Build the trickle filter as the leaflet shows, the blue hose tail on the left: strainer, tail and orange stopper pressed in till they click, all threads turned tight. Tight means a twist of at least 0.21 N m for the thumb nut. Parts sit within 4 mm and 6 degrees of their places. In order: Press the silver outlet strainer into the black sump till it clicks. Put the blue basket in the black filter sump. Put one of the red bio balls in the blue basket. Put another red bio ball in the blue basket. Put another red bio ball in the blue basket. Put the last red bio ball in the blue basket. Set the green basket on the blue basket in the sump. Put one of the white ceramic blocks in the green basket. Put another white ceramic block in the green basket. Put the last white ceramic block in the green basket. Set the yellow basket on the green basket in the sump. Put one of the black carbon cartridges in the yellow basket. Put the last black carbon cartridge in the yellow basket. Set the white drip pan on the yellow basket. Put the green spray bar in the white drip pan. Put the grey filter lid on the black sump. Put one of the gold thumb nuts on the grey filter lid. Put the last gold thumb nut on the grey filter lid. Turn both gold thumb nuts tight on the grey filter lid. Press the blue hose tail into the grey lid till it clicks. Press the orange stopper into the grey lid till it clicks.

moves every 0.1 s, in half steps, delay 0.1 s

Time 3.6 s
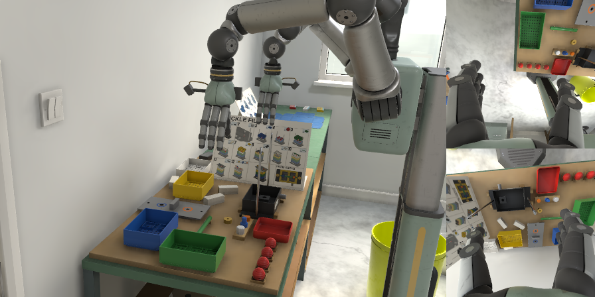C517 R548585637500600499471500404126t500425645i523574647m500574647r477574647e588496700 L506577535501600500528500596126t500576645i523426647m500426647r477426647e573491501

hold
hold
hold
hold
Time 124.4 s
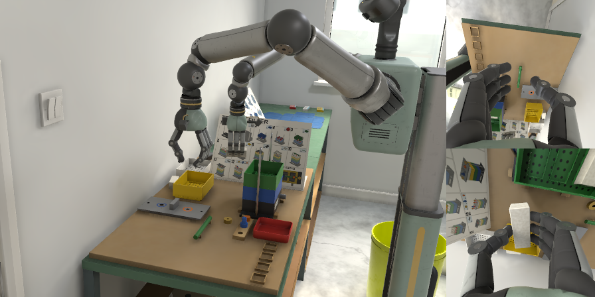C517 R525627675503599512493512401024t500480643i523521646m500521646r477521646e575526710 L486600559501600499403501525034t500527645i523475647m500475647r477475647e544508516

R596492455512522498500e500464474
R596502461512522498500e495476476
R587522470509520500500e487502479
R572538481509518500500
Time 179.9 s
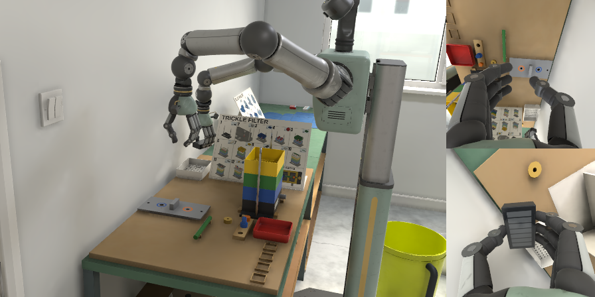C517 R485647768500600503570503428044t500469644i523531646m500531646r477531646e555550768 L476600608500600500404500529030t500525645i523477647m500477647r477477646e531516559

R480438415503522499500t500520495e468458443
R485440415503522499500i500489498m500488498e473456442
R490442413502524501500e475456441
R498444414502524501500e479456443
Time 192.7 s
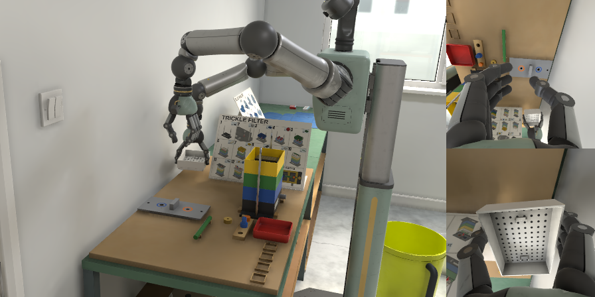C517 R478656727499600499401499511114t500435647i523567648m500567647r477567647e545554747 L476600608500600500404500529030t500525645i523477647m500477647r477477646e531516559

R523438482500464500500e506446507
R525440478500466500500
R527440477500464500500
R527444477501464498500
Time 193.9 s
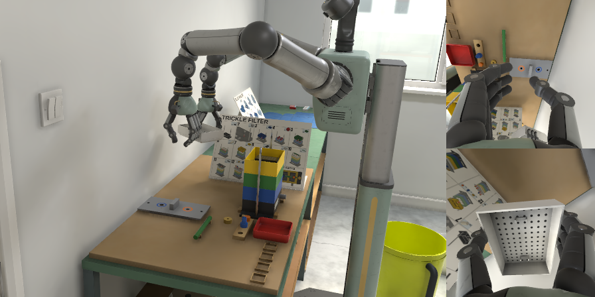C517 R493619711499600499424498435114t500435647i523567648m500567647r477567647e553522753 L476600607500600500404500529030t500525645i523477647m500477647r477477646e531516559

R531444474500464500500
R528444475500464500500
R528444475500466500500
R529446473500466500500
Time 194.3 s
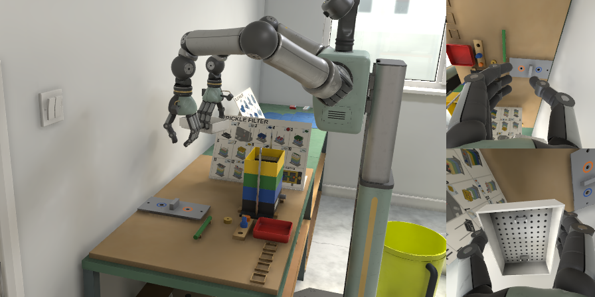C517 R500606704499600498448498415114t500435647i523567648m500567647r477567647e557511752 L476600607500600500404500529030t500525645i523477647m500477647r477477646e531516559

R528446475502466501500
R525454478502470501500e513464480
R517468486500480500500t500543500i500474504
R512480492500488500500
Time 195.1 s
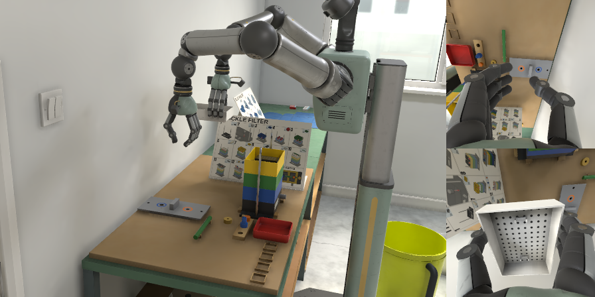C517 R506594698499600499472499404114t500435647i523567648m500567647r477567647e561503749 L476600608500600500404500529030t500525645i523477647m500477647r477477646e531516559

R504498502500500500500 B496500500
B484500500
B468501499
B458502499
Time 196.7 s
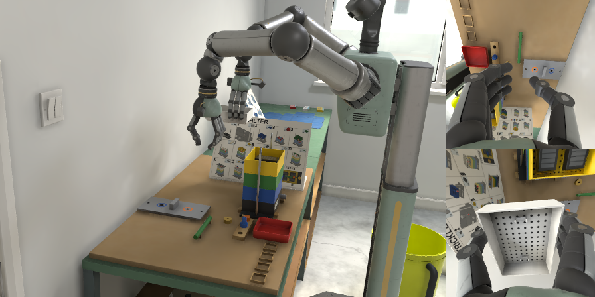C517 R525594692499600499472499404114t500435647i523567648m500567647r477567647e580503743 L496600601499600500404499529030t500525645i523477647m500477647r477477646e549516553

R508498497500494500500
R517496490499486502500
R526496481499476502500
R528498475500470500500
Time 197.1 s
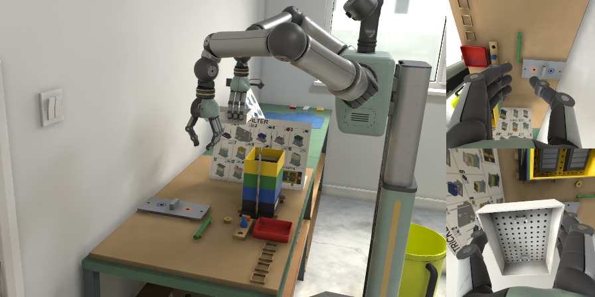C517 R526594691499600499479499402114t500435647i523567648m500567647r477567647e580503743 L495600601500600500404500529030t500525645i523477647m500477647r477477646e549516553

R527500473500466500500
R529502473500464500500
R531502474500464500500
R532500472500464500500
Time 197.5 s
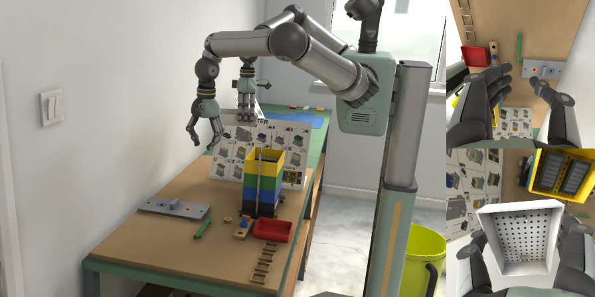C517 R531595685500600499502499400114t500435647i523567648m500567647r477567647e580502741 L495600601500600500404500529030t500525645i523477647m500477647r477477646e549516553

R532498472500462500500e502488481
R532498472500464500500e502486479
R532500472500464500500
R530502472499464502500
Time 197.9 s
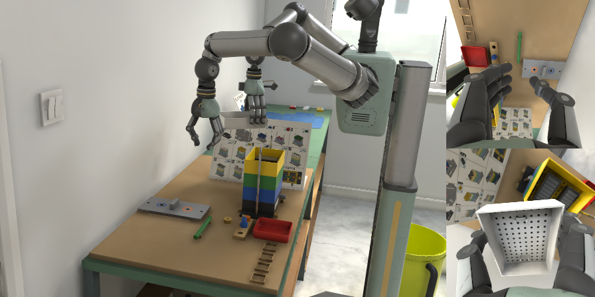C517 R537595679500600499529499404114t500435647i523567648m500567647r477567647e581499738 L495600601500600500404500529030t500525645i523477647m500477647r477477646e549516553

R529502473499464502500
R528500475500464500500
R528502475500464500500
R528504475500464500500
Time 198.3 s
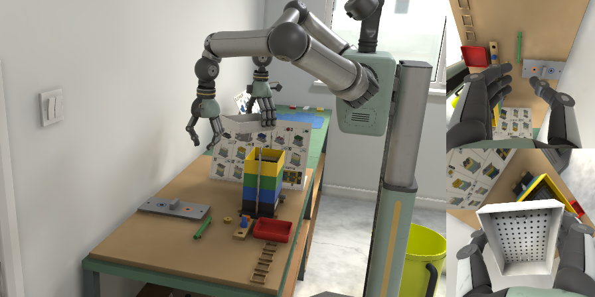C517 R543596673500600499554500416114t500435647i523567648m500567647r477567647e581497735 L495600601500600500404500529030t500525645i523477647m500477647r477477646e549516553

R528506475500464500500
R525506478498464499500e500494480
R524508480498464499500
R521512483500464500500
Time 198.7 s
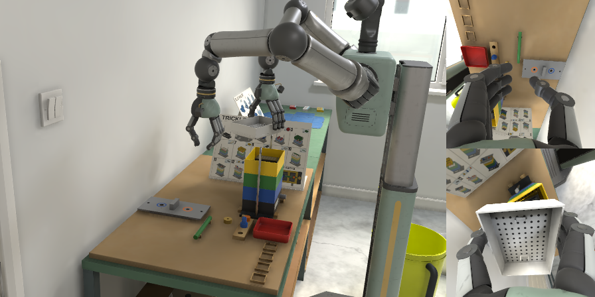C517 R548598667500600499575499434114t500435647i523567648m500567647r477567647e581496731 L495600601500600500404500529030t500525645i523477647m500477647r477477646e549516553

R516518487499464502500
R512528492499464502500t500542500i500473503m500474503r500474503
R507542499500466500500
R504554502500470500500
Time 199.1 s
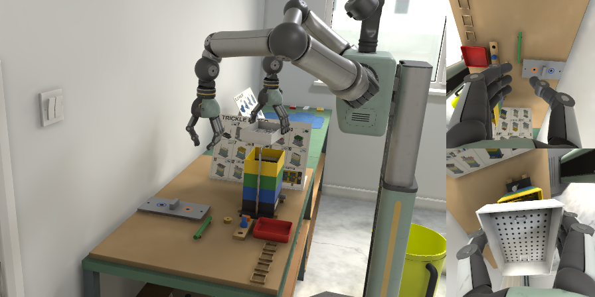C517 R552603664500600500592500460114t500435646i523566648m500566647r477566647e579498727 L495600601500600500404500529030t500525645i523477647m500477647r477477646e549516553

R504552502498482499500e480526487
R504540502i500475503m500476503r500476503
R504520502
R504504502499500502500
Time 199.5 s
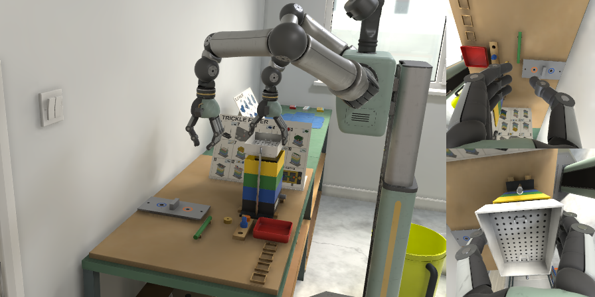C517 R552613664501600499596499471114t500434646i523566648m500566648r477566647e576502726 L495600601500600500404500529030t500525645i523477647m500477647r477477646e549516553

hold
hold
R505508498
R508518497499500502500
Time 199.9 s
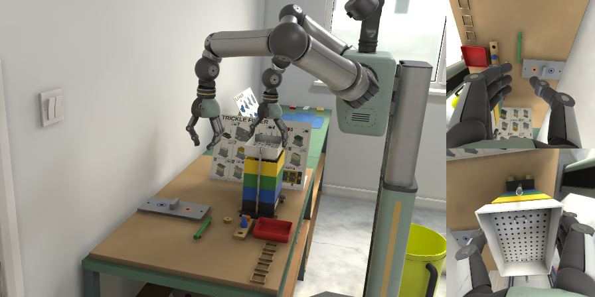C517 R552614664500600499596500471114t500434646i523566648m500566648r477566647e575502725 L495600601500600500404500529030t500525645i523477647m500477647r477477646e549516553

R507520499
R505516502499498502500
R504508502
hold
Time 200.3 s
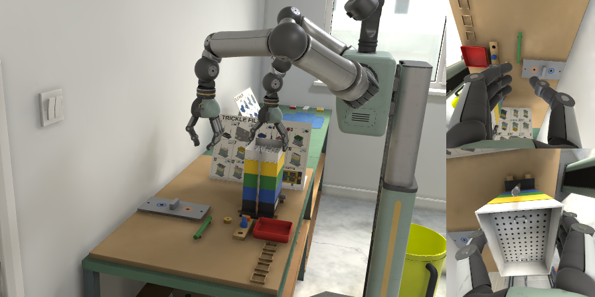C517 R553619664499600499596500471114t500434646i523566648m500566647r477566647e574505725 L495600601500600500404500529030t500525645i523477647m500477647r477477646e549516553

hold
hold
hold
R504500502t500533502i500481503m500482503r500482503 L504514502
Rt500511502i500494501m500494501r500494501 L504534502
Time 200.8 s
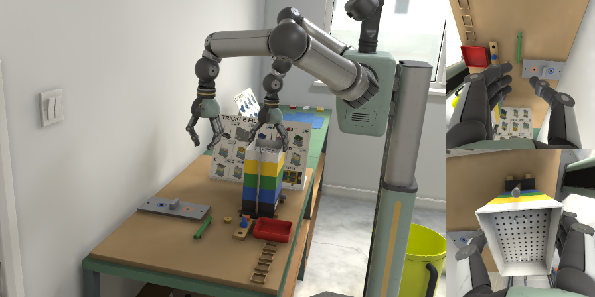C517 R553619663499600499596500471114t500434646i523566648m500566647r477566647e574505725 L495600601500600500404500529030t500525645i523477647m500477647r477477646e549516553

Rt500499500i500501500m500501500r500501500 L504564500
L504588500
Rt500500501i500501501m500501501r500501501 L504602500
Rt500500501 L504606500
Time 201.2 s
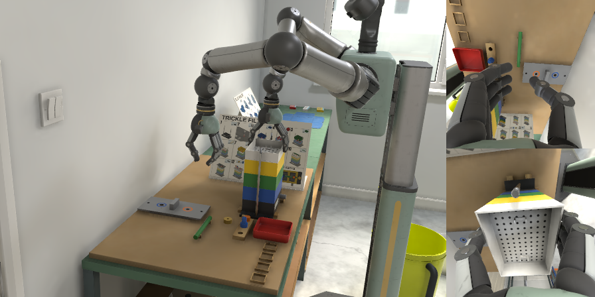C517 R553619663499600499596500471119t500431645i523568647m500568647r477568647e574505725 L495619601500600500404500529030t500525645i523477647m500477647r477477646e545525552

Rt500498501i500502501m500502501r500502501 L504606500e476562505
R504496502t500497500i500503500m500503500r500503500 L506606501e477576503
R502482501t500497500 L504604500e479572508
R502466505i500501500r500501500 L504604500e482570512
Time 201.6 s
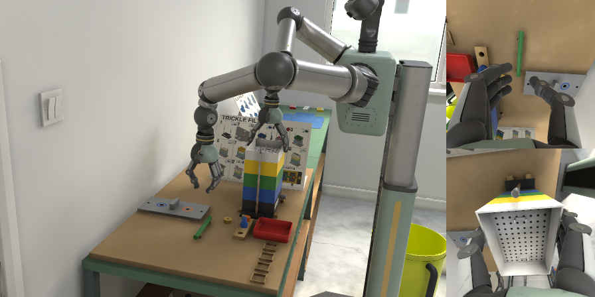C517 R553618664499600499596501471125t500429646i523571648m500571648r477571648e574504725 L495640601500600500404500529030t500525645i523477647m500477647r477477646e542535553

R499450523500492500500t500498500 L504602500e485564515
R494444548500482500500i500501499r500501499e535464539 L506594501500498500500
R491456577500474500500t500499499m500501499e535466555 L505568502e486538518
R485476598500470500500t500499499e533476565 L501542503
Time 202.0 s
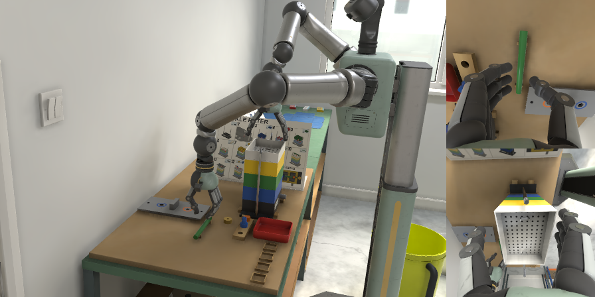C517 R551607670499600499598501480126t500426646i523571647m500571648r477572647e580499730 L496662601501600500404501528030t500525645i523477647m500477647r477477646e538548556

R484492607501470498500e535492565 L503524499
R483492608500468500500i500501500r500501500e536492562
R484492607502468501500m500501500
R484492607502468501500
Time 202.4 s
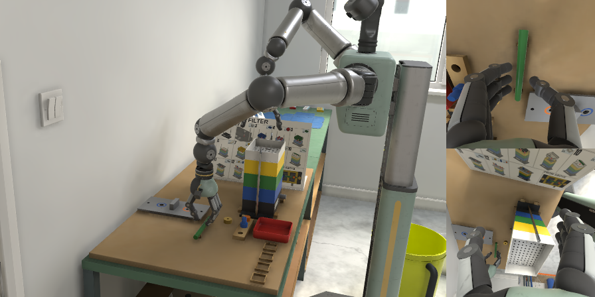C517 R546605696499600499600501507126t500426645i523573647m500572647r477573647e590494748 L496666601501600500404501528030t500525645i523477647m500477647r477477646e538551557

R484492607502470501500e532508557
R483492608500470500500e526528570
R482492606500468500500e522546575
R481494609502468501500e520554574
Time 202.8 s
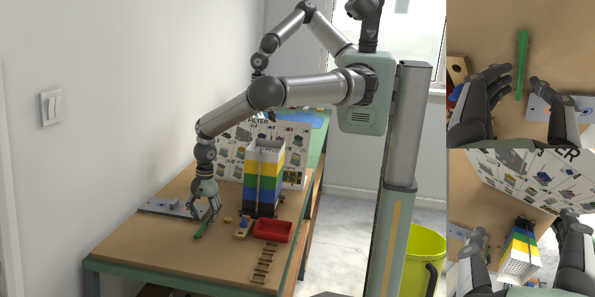C517 R543604716499600499596501526126t500426645i523573647m500573647r477573647e596497759 L496666601501600500404501528030t500525645i523477647m500477647r477477646e538551557

R483494608502468501500e521542557
R486492603503468499500e523522538
R485490605503468499500e520524535
R482490606502468501500e517522527
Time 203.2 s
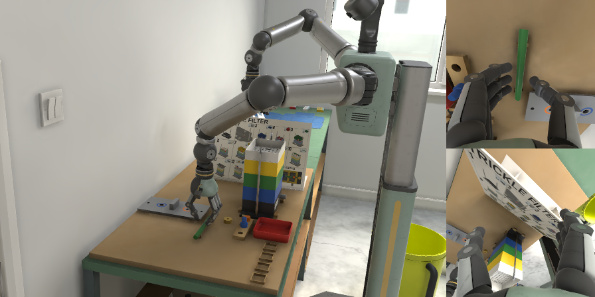C517 R538603740500600499587501549126t500426645i523573647m500573647r477573647e602505773 L496666601501600500404501528030t500525645i523477647m500477647r477477646e538551557

R481494608502468501500e514510517
R481494608502468501500
R483490604502470501500
R484492596502472501500e495516507
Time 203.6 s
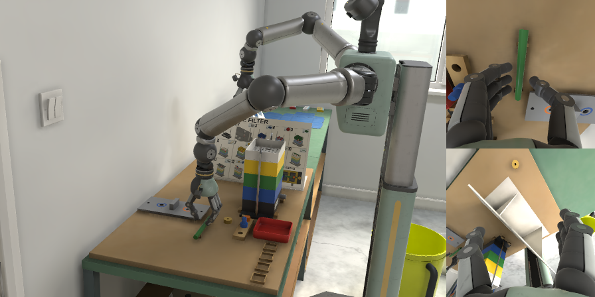C517 R533601766499600499572501570126t500426645i523573647m500573647r477573647e606508778 L496666601501600500404501528030t500525645i523477647m500477647r477477646e538551557

R489494576502478501500e491518505
R493496547502486501500
R498496521502492501500
hold
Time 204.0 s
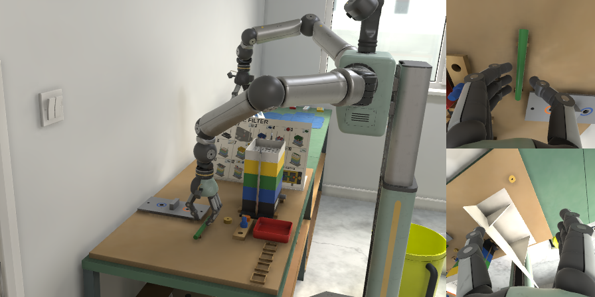C517 R531600778499600500563501578126t500426645i523573647m500573647r477573647e606510779 L496666601501600500404501528030t500525645i523477647m500477647r477477646e538551557

hold
hold
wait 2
R503500499
R503500497 L503498499
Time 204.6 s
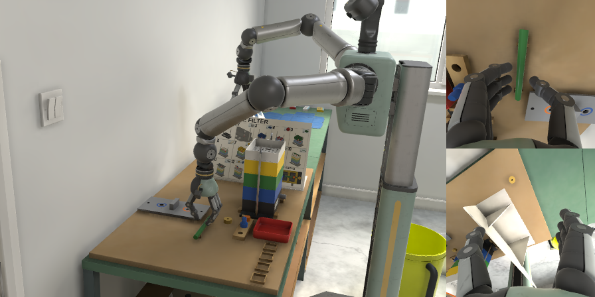C517 R531600778499600500563500578126t500426645i523573647m500573647r477573647e606510779 L496666601501600500404501528030t500525645i523477647m500477647r477477646e538551557

hold
hold
hold
L500514500
L500530500
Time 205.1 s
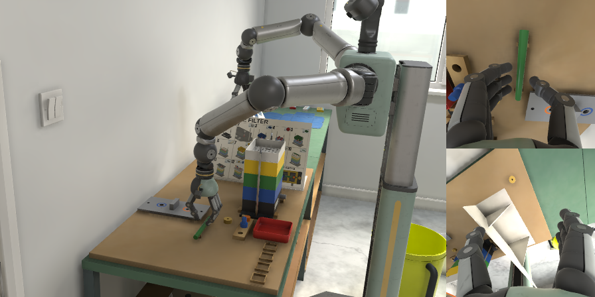C517 R531600777499600500563500578126t500426645i523573647m500573647r477573647e606510779 L496666601501600500404501528030t500525645i523477647m500477647r477477646e538551557

L500536500
L500532500
L503520499
hold
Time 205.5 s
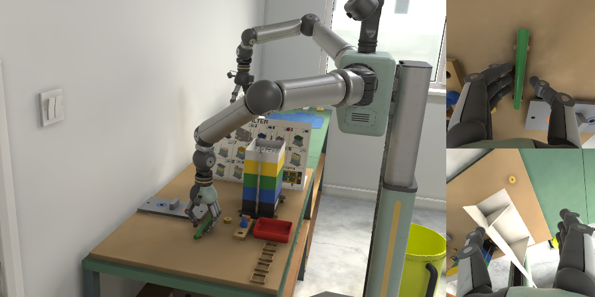C517 R531600777499600500563500578126t500426645i523573647m500573647r477573647e606510779 L495673601501600500404501528030t500525645i523477647m500477647r477477646e536555559

hold
hold
Lt500499500i500502500m500502500r500501500
Lt500495500i500505500m500505500r500505500
Lt500491500i500509500m500508500r500508500
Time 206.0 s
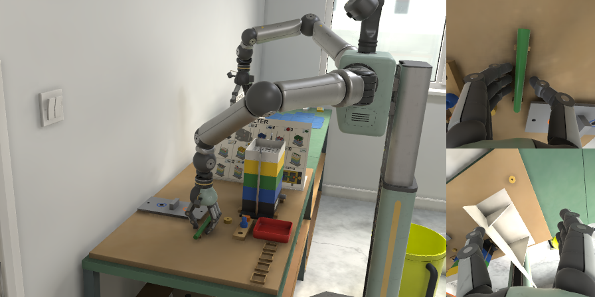C517 R531600777499600500563500578126t500426645i523573647m500573647r477573647e606510779 L495674601501600500404501528028t500524645i523479647m500478647r477478646e536556559

Lt500494500i500501500m500501500r500504500
Lt500485495i500508498m500508498r500507498
Lt500472485i500515494m500515494r500514494
Lt500464477i500522491m500522491r500521491
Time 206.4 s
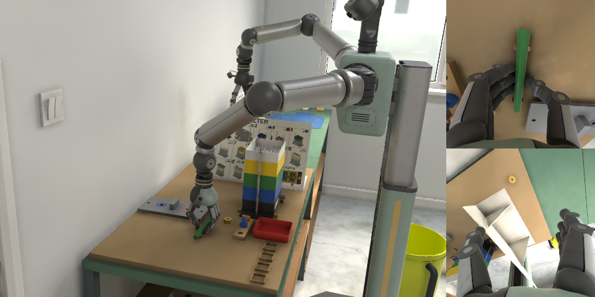C517 R531600777499600500563500578126t500426645i523573647m500573647r477573647e606510779 L496674601501600500404501528013t500515644i523484646m500484646r477484646e536556559

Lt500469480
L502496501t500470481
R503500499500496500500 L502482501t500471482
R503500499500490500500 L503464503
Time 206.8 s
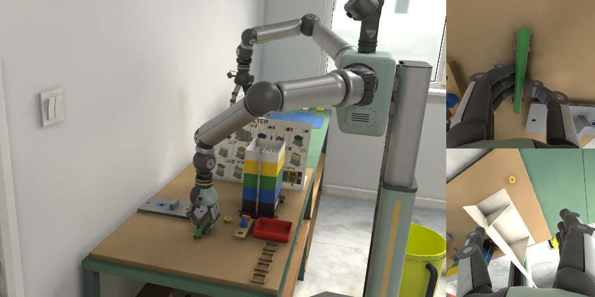C517 R531600777499600500562500579126t500426645i523573647m500573647r477573647e605510779 L495673601501600500404501528009t500512642i523486646m500486645r477485645e537555559

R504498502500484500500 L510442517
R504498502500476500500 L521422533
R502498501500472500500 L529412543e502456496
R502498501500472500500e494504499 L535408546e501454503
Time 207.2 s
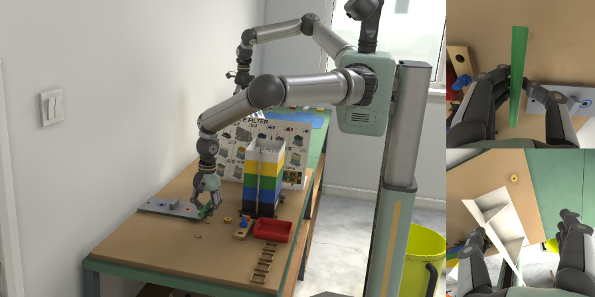C517 R531601777499600500550500586126t500426645i523573647m500573647r477573647e605510779 L498660606500600500404500528000t500501637i523497641m500491644r477496641e538550556

R502498501500472500500e494512504 L536408546501500498500t500487493i500504500m500516495r500504500e500458504
R504500502500474500500 L538410547t500518510i500485508m500497502r500486508e500458509
R502498501500480500500 L538406549t500516510i500485508r500486508e499458513
R503498499500488500500 L538406547t500507505i500492504m500504498r500492504e497458516
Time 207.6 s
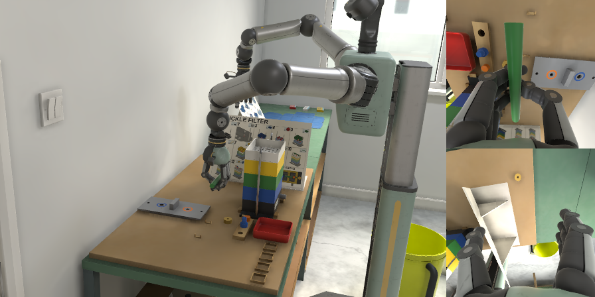C517 R531601778499600500532500595126t500426645i523573647m500573647r477573647e605511779 L506640616500600501404500528000t500500638i523498643m500487646r477498642e539540556

R503498499500494500500 L538406549t500494498i500503499m500507497r500502499e498440525
L538410547t500494498i500503499m500505498r500503499e500432530
L540410548t500499500i500501500m500501500r500501500e505428535
L546414550t500503501i500497501m500500501r500498501e509422539
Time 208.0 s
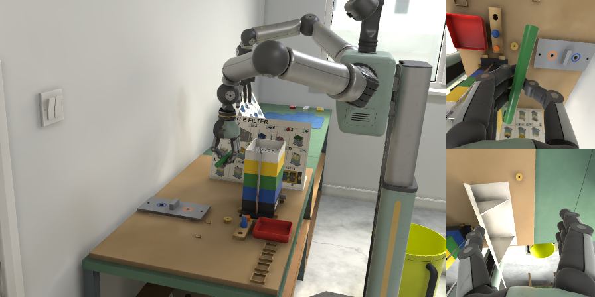C517 R531600778500600500528500596126t500426645i523573647m500573647r477573647e605510779 L515618628500600500404500528000t500504641i523494644m500489645r477494644e540524562

L557426553t500505502m500499501r500497502e510428542
L570436559t500505502i500496501r500496501e508442543
L579456559t500505502i500497501m500499500r500497501e501464544
L587470562e494472548
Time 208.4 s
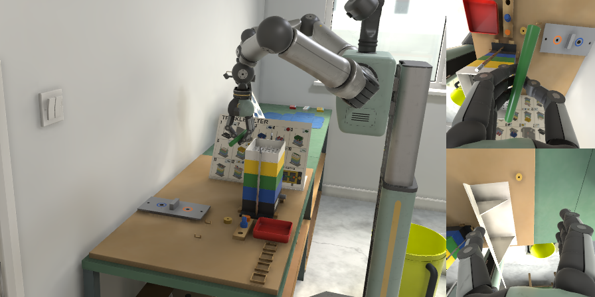C517 R531601778500600500528500596126t500426645i523573647m500573647r477573647e605510779 L527605638500600500404500528001t500508643i523491645m500489646r477491646e542513568

L589486561m500499501r500498501e489478554
L588502558t500502501i500499501m500499501
L576530546t500502501
L555552533m500499500
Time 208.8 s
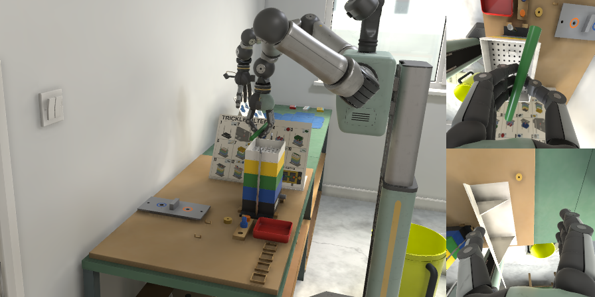C517 R531600778499600500528500596126t500426645i523573647m500573647r477573647e605510779 L545604651500600500404500528006t500511644i523489646m500487647r477489646e540508580

L532554516
L512544503t500501500
L502522496
L502506496
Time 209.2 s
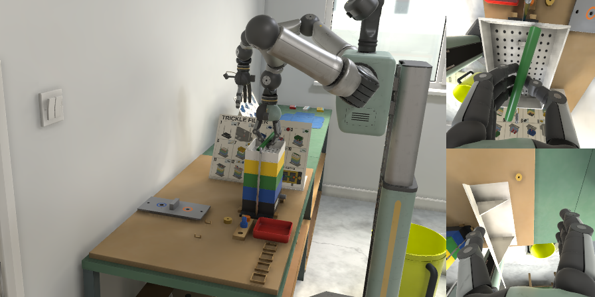C517 R531601778500600500528500596126t500426645i523573647m500573647r477573647e605510779 L551615654500600500404500528008t500512644i523489647m500487647r477489646e535513589

hold
hold
L500500500500494500500
L500502500500488500500
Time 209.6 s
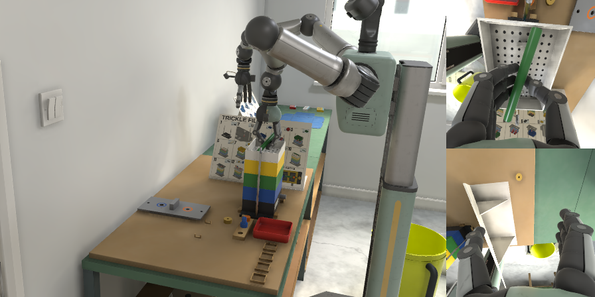C517 R531600778499600500528500596126t500426645i523573647m500573647r477573647e605510779 L551615654500600500404500526008t500512644i523489647m500487647r477489646e535513588

L500504500499482502500
L501504503499476502500e498500510
L501504503500476500500
L502506501500482500500
